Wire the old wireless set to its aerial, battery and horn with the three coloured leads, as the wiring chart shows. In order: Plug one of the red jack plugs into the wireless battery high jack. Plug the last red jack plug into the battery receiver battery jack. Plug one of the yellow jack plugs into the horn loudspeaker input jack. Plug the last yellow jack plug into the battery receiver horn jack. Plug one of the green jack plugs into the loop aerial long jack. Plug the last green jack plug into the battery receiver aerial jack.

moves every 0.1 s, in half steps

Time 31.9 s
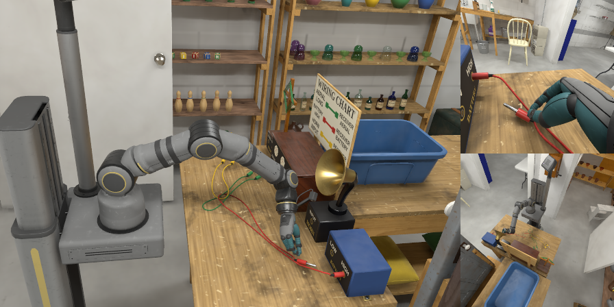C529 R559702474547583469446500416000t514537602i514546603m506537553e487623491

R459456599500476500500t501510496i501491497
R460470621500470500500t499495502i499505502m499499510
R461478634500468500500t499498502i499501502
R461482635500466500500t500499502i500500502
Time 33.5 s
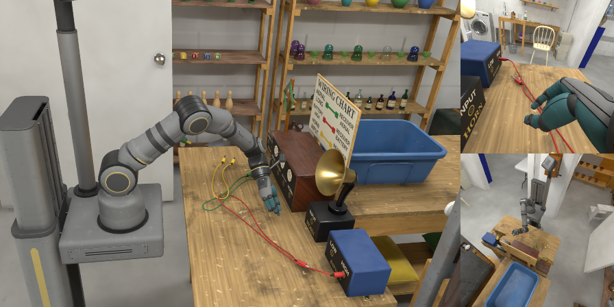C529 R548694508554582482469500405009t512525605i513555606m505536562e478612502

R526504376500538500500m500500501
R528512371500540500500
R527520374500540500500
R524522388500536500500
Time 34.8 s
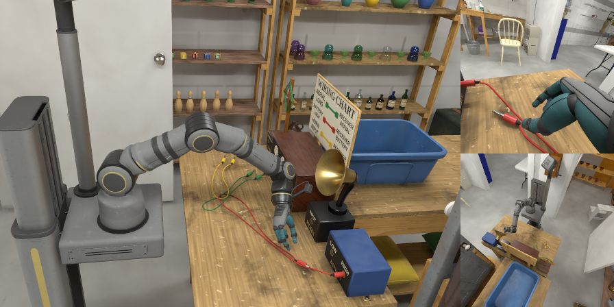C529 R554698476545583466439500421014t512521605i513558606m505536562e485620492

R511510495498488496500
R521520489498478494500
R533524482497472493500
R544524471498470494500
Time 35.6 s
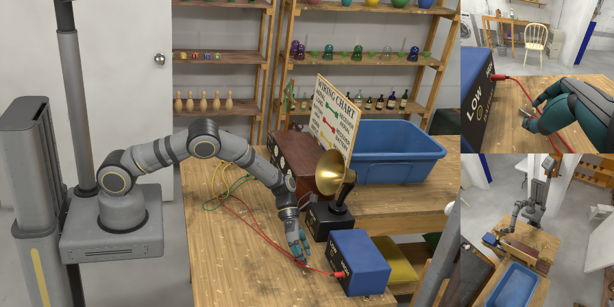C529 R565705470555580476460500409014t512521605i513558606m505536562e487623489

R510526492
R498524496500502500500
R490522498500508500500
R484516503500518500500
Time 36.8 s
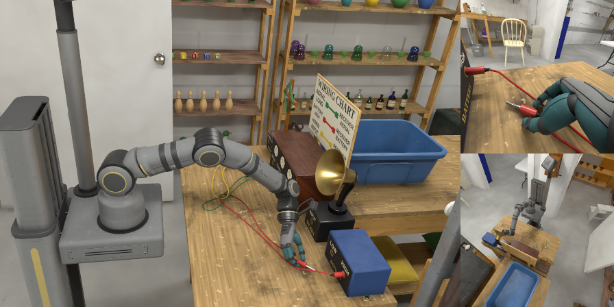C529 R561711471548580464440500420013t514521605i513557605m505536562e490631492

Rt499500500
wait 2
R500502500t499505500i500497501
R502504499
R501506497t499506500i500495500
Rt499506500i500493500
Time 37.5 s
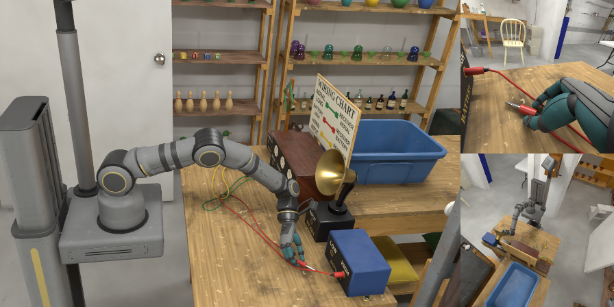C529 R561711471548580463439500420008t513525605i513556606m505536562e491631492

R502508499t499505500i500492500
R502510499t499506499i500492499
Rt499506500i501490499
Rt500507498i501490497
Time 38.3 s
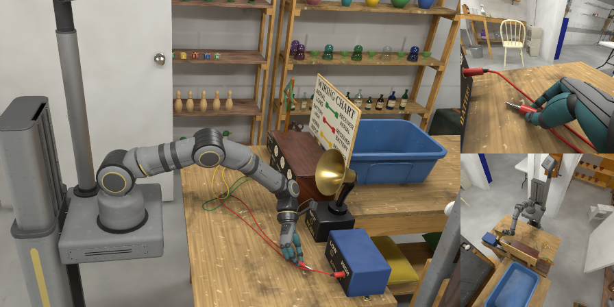C529 R560711471548579463439499421000t513531605i513551607m505537560e491632492

R503508501
R500500500m500500497
R493484499
R484462498
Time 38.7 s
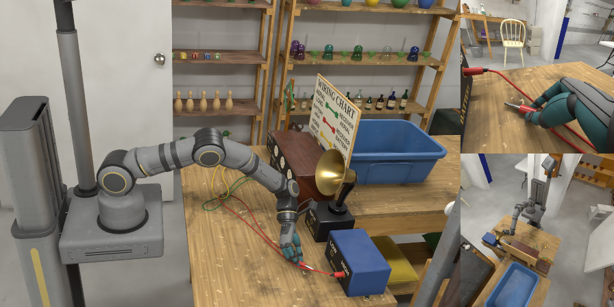C529 R560710471548580463440500420000t513530605i514550607m505537557e490631492

R473442509502496499500t502523491i504474489m500500498
R465432530500490500500t501516495i502480493m500500498
R462438564500482500500t501515495i502482493m500500498
R462452596500474500500t502518493i504480492m500501498
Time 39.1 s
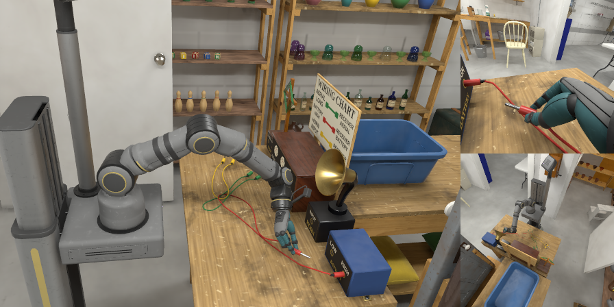C529 R555700476550580466444500417001t512529605i513550607m505537555e485620492

R463466619500468500500t502521492i504478491
R464476632500466500500t503523491i505476490
R465482638500464500500t503526489i505474488
R463486639501464502500t503528488i505472487
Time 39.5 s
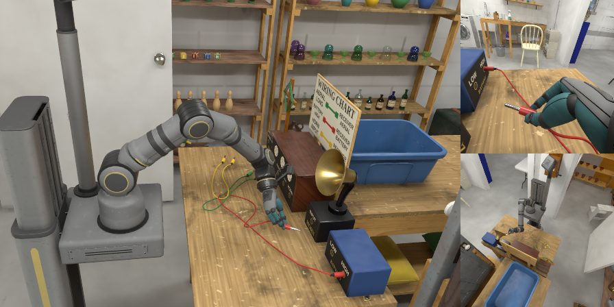C529 R549695498556579476461500408002t512529605i513549607m505538553e480613498

R464492641501462502500
R465496638500462500500
R466500640500462500500t504521492i503479491m500500499
R466504640500464500500t506515495i502485494
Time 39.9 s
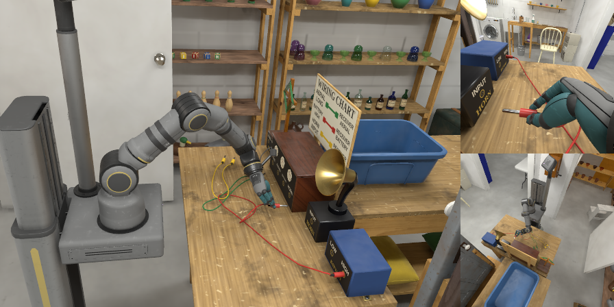C529 R543694522560580489482500402001t509529605i514548607m505538553e477612506

R466508640500464500500
R465512638500462500500
R469516632500464500500t506516495i501485495
R478518622500466500500
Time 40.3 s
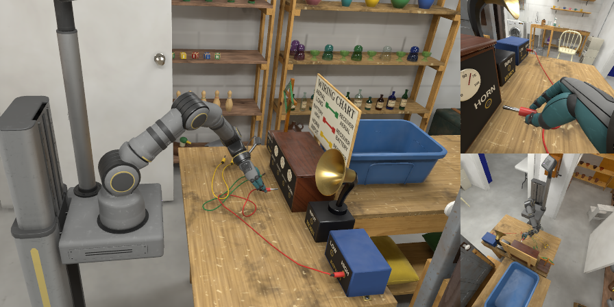C529 R538696546561580502503500400002t511528605i514549607m505538552e476615516

R494520598500474500500
R515520567502482499500t504517494i503484494
R529518538t503519493i504481493
R531514517t502517494i503483494
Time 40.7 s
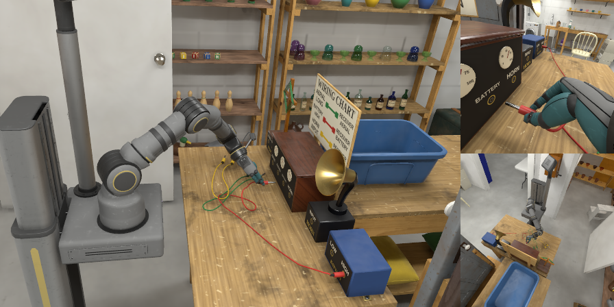C529 R539700560560580509515500401002t514528605i513549607m505538552e476622522

R523508508t502516495i503485495
hold
Rt501515495
Ri501484494
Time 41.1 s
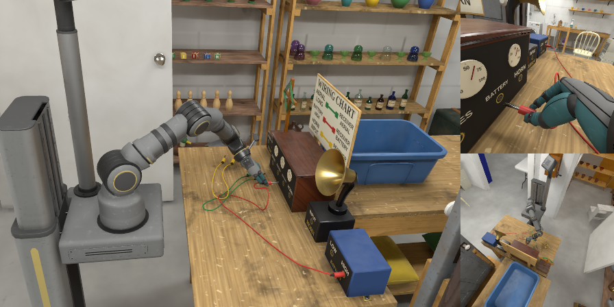C529 R541701561560579510516500401002t514529605i515549607m505538552e477624523

hold
hold
R501500497
hold
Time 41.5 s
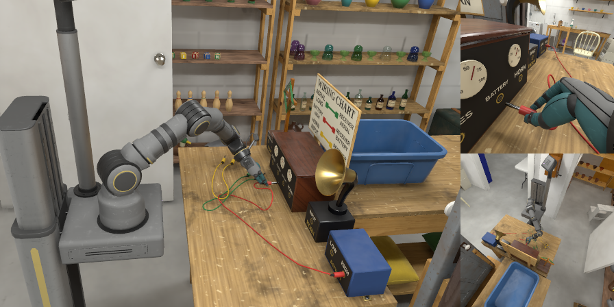C529 R541701561560579510516500401002t513528605i513549607m505538552e477624523

hold
R501498497
hold
R501498497
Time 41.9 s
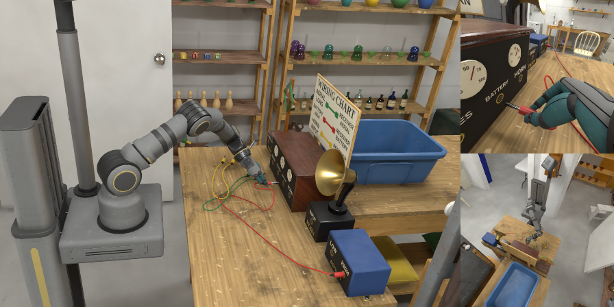C529 R542701561560579510516500401002t513528605i513549607m505538552e477624523

hold
hold
R509498496
R517498493500502500500
R521498493
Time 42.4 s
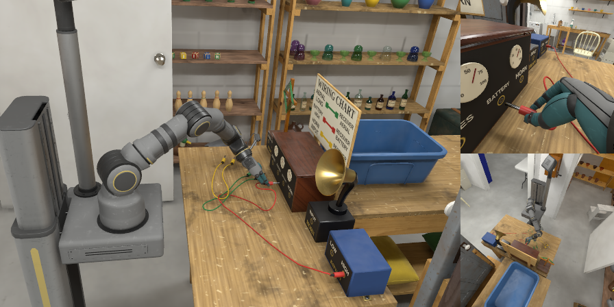C529 R543701561560579509516500401002t513528605i513549607m505538552e477624523

R518500497
R515500500
R515500500
R516498502
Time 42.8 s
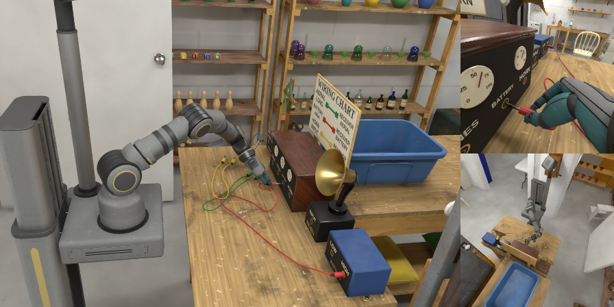C529 R546701561560579509515500401002t513528605i513549607m505538552e478626523

R515498500
R511498500
hold
hold
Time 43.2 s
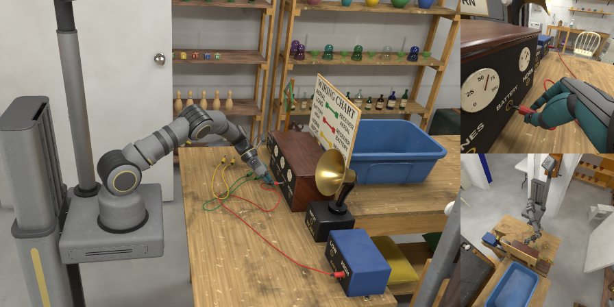C529 R548701561560579509515500401002t513528605i513549607m505538552e479627524

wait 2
R505500502t502517494i503483494
R509502505t502518494i503482494
R513502505
R515502505i503481493
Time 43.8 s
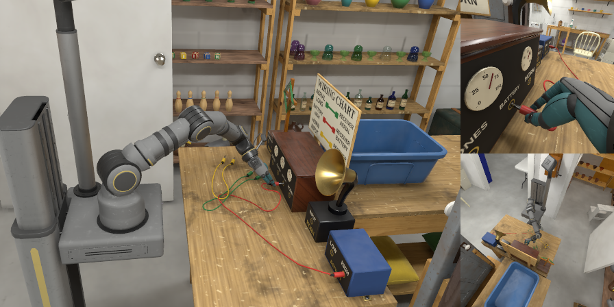C529 R548701562560580509515500401002t512529605i513550607m505538552e479628524

R518500506t503520493i504478491
R518502507t504522491i505475489
R519504509t504525490i505473488
R520504511t504527488i506470485
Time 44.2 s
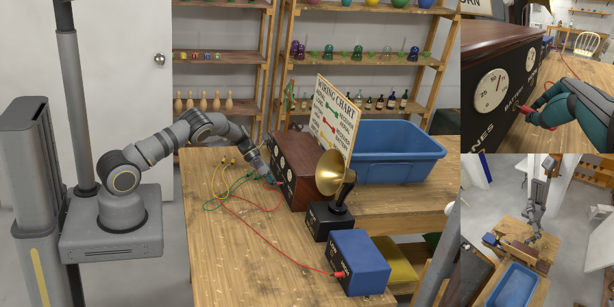C529 R550701562560580508514500401001t512530605i513550607m505538552e479630525

R521504513t505529486i507468483
R523506514t506529486i507466482
R523506514t506529486
R525508513
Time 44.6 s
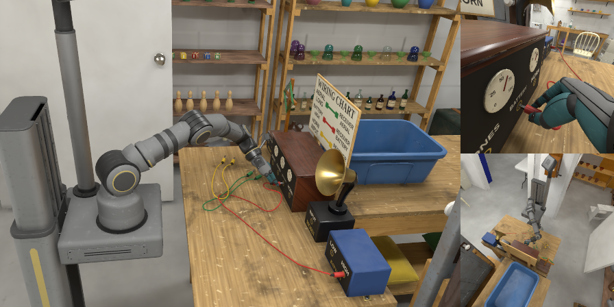C529 R552701564560580508514499401000t508534603i512554607m505538552e479633526

R527508513
R526506511502498499500
R522504510
R518502506
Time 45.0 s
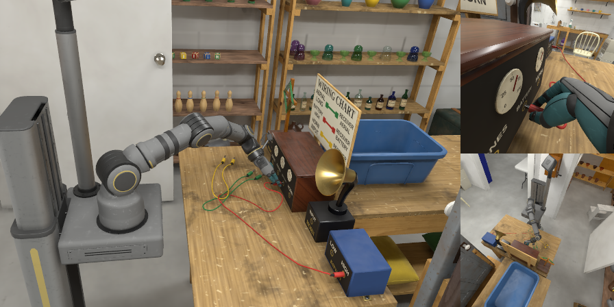C529 R554702564560580508514500401000t508535603i512554608m505538552e480636527

R511498500
R503492492
R501494491
R501494493
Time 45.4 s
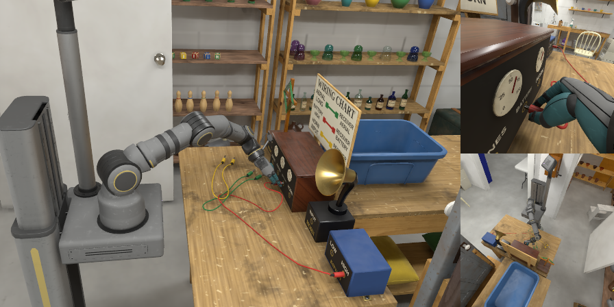C529 R554702564560580509514500401000t508534604i513552607m505538552e480634526

hold
Rt507527486i507466483
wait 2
Rt504515495i503482494
Rt501500500i500500501
Rt500499500i500501500
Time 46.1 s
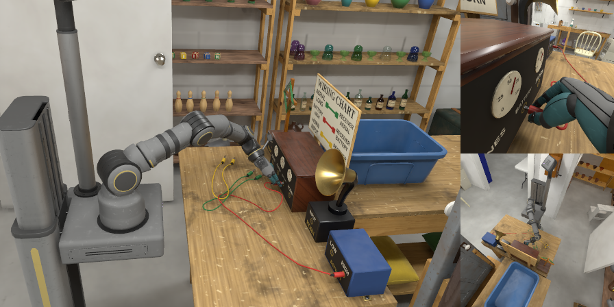C529 R554702563560580509515500401000t508532604i513552607m505538552e480633526

Rt501499500i500501500
Rt501499499i500501499
Rt502499499i500503499
Rt503493499i499509498m500499504
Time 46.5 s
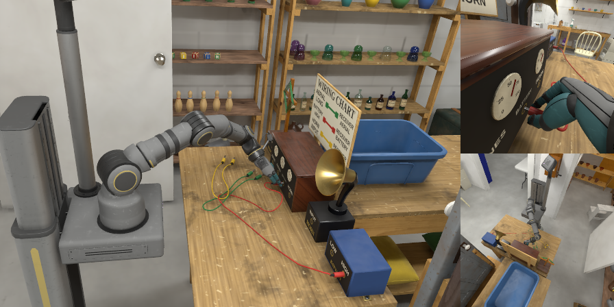C529 R554701563560579509515500401003t508529604i512553607m505538552e480633526

Rt505489500i500510496
Rt504491500i500507496m500499506
Rt502496501i500501499
Ri500498501m500500505
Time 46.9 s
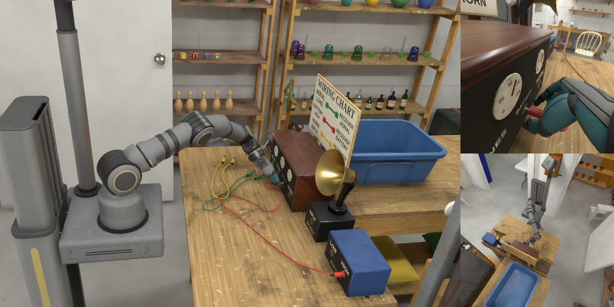C529 R554701563560579509515500401016t512520604i512561604m505536558e480633526

Ri500497501m500500504
Rt500501500m500500502
Rm500500502
Ri500499500
Rm500501501
R497500497
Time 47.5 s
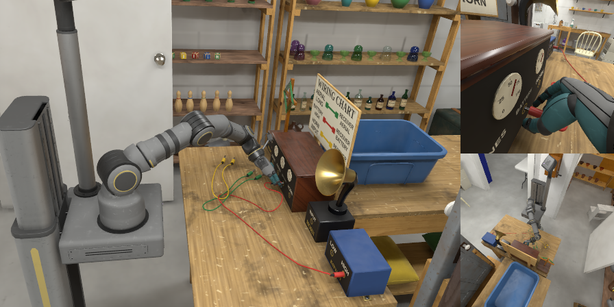C529 R554701563560579509515500401014t512521604i512558605m505536562e480633526

R487500495
R477500492501498502500
R469498489
R467498488499498503500
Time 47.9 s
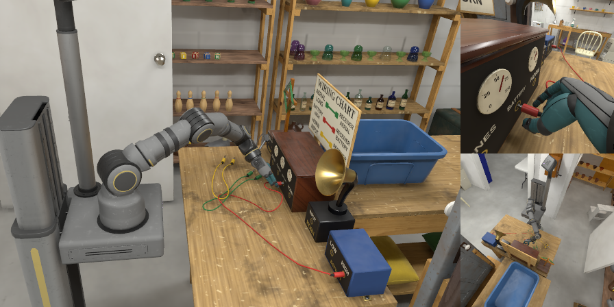C529 R550701562560580510516500401014t512521604i512558605m505537562e479630525

R469500487
R476500490
hold
hold
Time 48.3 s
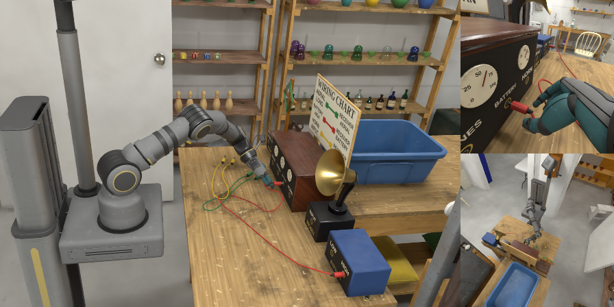C529 R547701561559580510516500401014t512521604i512558605m505537562e479627523

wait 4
R499498498
hold
hold
hold
R502498499502498499500t500503500i500497500
Rt500505500i500495500
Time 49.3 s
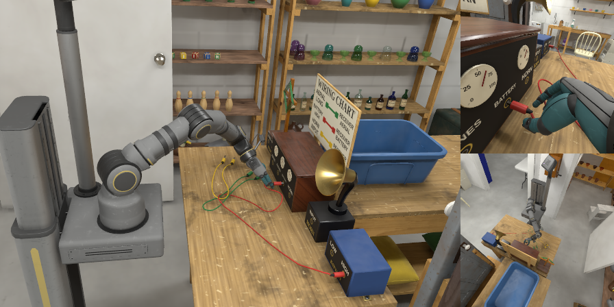C529 R547701561559580510516500401012t513522604i513557605m505537562e479627523

Ri500495500
Rt500504500i500495500
Rt500504500i501495500
Rt500504500i501495500
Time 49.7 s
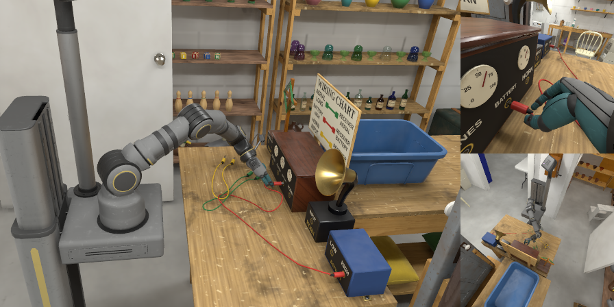C529 R547701561559580510517500401004t513527605i513551606m505537562e479626523

Rt500504500i501495500
Rt500505500i500495500
Rt500505500i500495500
Rt500506500i500499500
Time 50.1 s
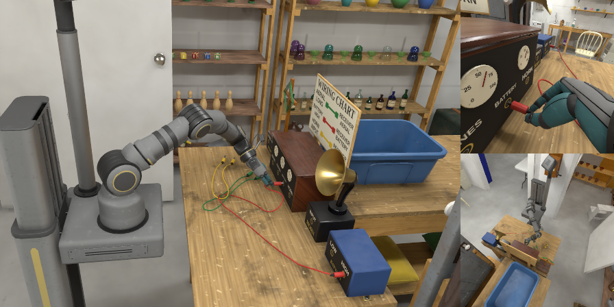C529 R547701561559580510517500401000t512529605i513548606m505537562e479626523

R506500500t500507499i500500499
R512502502t501509499
R517502504t501507499i501495499
R519500505t502514495i502485495m500500499
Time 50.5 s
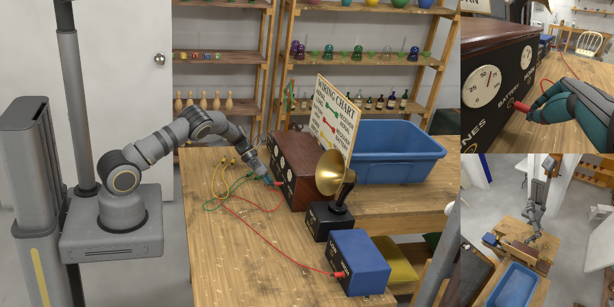C529 R548701562559580510517500401000t511533606i513550606m505537562e479627523

R520500507t504523489i505474489m500500497
R523500508t504521491i505476491
R525500507t504521491i505476490m500500497
R522500506t503521491i505475489m500500497
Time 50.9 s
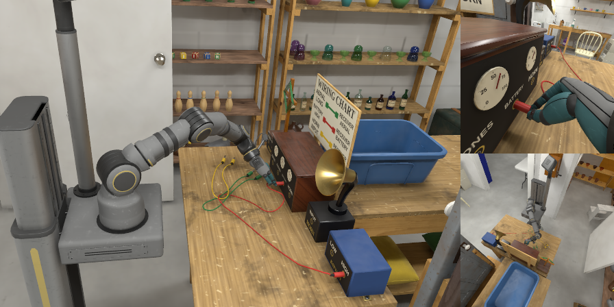C529 R550701563559580510516500401000t512535605i513549607m505537559e479630524

R512500504t503522490i505473488
R507500501t504523489i506472487m500500497
Rt504524488i506471486
Rt504525487i506470485m500500498
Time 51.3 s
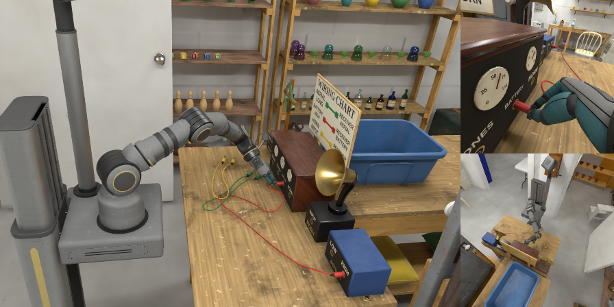C529 R550701563559580510516500401000t512536604i513549607m505537555e479630525

R507500501
Rt504527486i506468483m500500498
hold
Rt504528485i507467482m500501498
Rt504525487i506471485m500500499
Rt502510495i503485493m500499503
Rt501492499i500502498m500497505
R507500501t501486500i500509499m500499505
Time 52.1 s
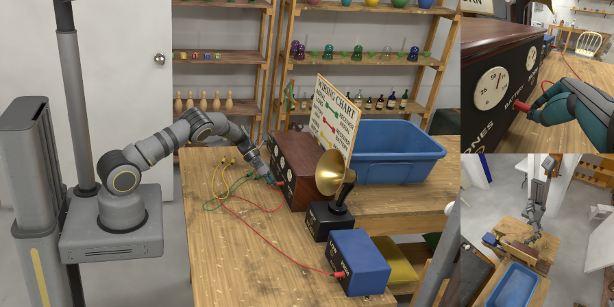C529 R550701563559580510516500401000t512534604i513550606m505536556e479630524

Rt501485500i500509499m500500503
Ri500508499m500500502
Rt500496500m500500502
Ri500501500m500500502
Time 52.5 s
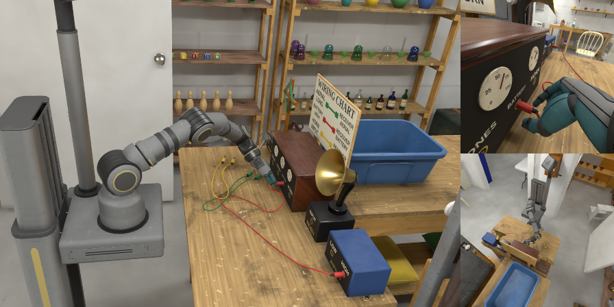C529 R551701563559580510517500401015t513520604i513559604m505536560e479630525

R499496498i500499501m500501503
R495490498i500498501
R485480495
R474466494
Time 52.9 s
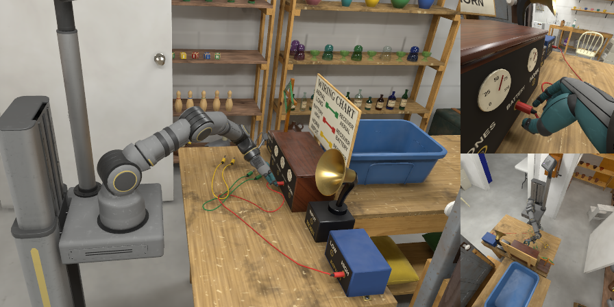C529 R550700563559580510517500401014t513520604i513558605m505536562e479629524

R458458498500494500500
R442456511500484500500
R433462530500468500500
R431472553500452500500
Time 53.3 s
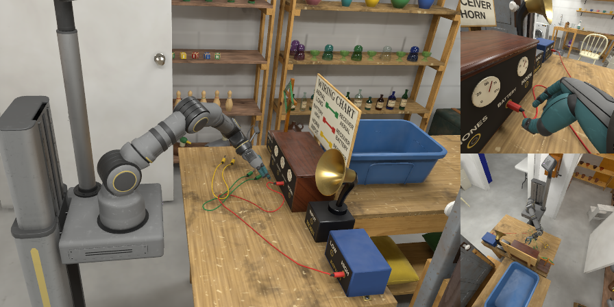C529 R543694564559580514522500403014t513520604i513558605m505537563e475619521

R433484567500440500500
R433494578500434500500
R435500582500430500500
R435506584500430500500
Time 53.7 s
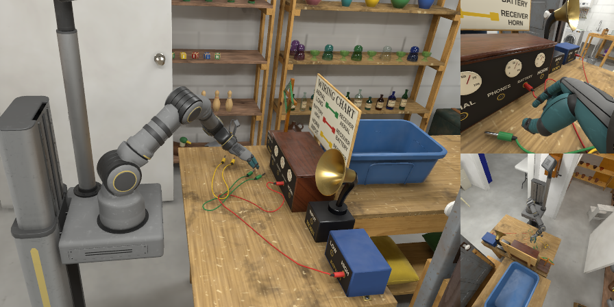C529 R530692578549580535558500419014t513520604i513558605m505537563e470612520

R437512583500430500500
R435516584501430502500
R437520583501430502500
R440524579501432502500
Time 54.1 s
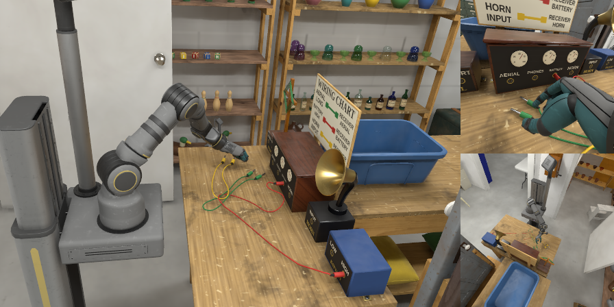C529 R518694593531580552586500449014t513520604i513558605m505537563e468610520

R449524569500440500500
R462520553502454499500
R475514534502470499500
hold
